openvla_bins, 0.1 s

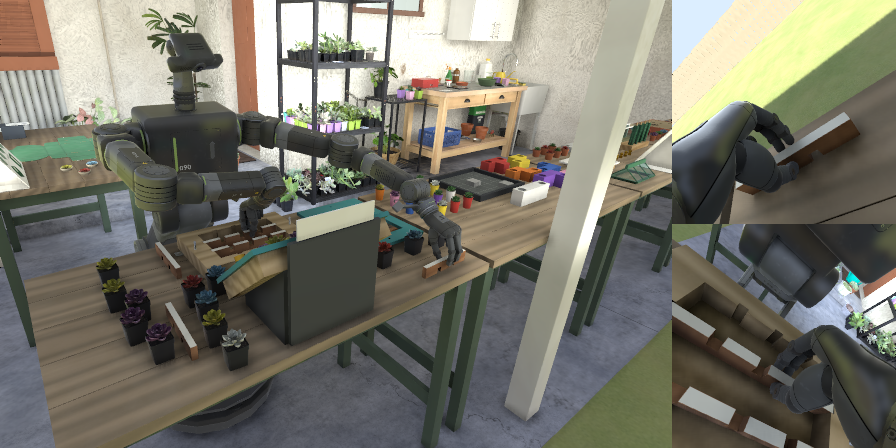R -270 24 1349, -7 90 43, -61 -38 70, 10, tips 16 34 124, 24 59 125, 6 59 125, -10 43 56, -22 42 51. L 316 102 1243, 13 97 23, -63 -10 77, 20, tips 15 -29 124, 24 -66 126, 6 -63 126, -10 -40 66, -21 -39 59. Base. Camera 627, 3 -91 -41

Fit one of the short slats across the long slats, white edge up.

128 127 128 128 128 128 29 128 128 128 128 128 128 128 128 128 128 128 128 128 128 128 128 128 128 128 128 128 32 128 127 128 128 130 128 128 131 128 128 128 128 128 128 128 128 128 128
